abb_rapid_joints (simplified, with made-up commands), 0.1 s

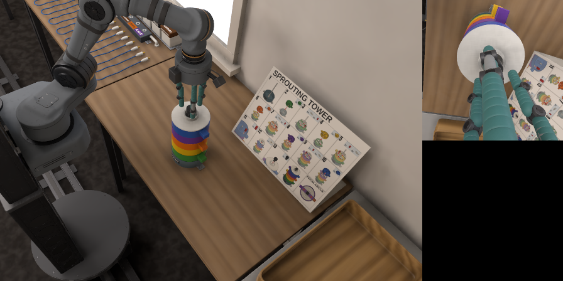R joints -24 74 20 83 -27 92 132, 439 -217 258, 0 0 -100, 49 87 0, 50. Torso joints 714. Base. Camera -23 -810 1092, 41 44 -80, 79 -61 8
MoveAbsJ [-23.7,73.9,19.8,82.8,-27.3,92.4,131.7], v10, fine, tool0;
g_MoveTo 50.4;
Set_torso [714.4];
Set_base [0.0,0.0,0.0];

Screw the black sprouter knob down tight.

MoveAbsJ [-21.1,71.0,18.2,79.9,-29.9,98.5,129.4], v150, fine, tool0;
Set_base [0.0,-0.1,0.0];
